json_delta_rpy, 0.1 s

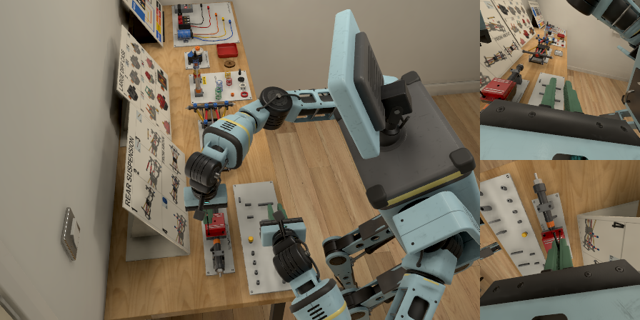R 605 39 148, 0 0 -100, 100 0 0, 2. L 419 57 188, 1 -96 -28, -100 -1 -1, 16. Base. Camera 603 755 1147, -8 -68 -73, -99 12 0

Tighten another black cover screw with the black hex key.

{"right": {"rotation": {"roll": 0.0, "pitch": 0.0, "yaw": -1.2}, "grip": 0.00}}
